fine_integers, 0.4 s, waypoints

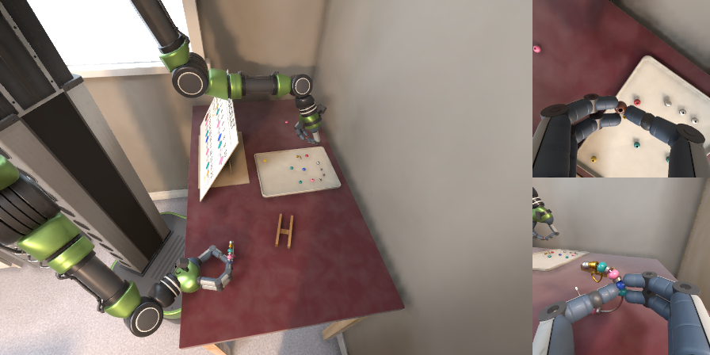R 465 -96 64, 80 60 1, 59 -79 16, 5, tips 0 -12 129, 12 11 130, -12 11 130. L 531 460 73, -2 21 -98, 86 -50 -12, 5, tips 0 13 129, 12 -13 131, -12 -7 130. Base. Camera 625 -303 732, -20 61 -77, 94 35 2
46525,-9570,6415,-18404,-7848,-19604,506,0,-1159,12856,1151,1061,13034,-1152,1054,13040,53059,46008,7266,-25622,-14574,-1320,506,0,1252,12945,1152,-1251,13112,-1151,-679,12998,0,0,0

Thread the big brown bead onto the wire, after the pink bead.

46515,-9595,6416,-18405,-7851,-19598,0,0,-810,12695,1151,527,12690,-1152,737,12898,54438,34970,11840,-25768,-8190,-3400,0,0,1005,12831,1151,-854,12986,-1151,-723,12984,-3,6,0
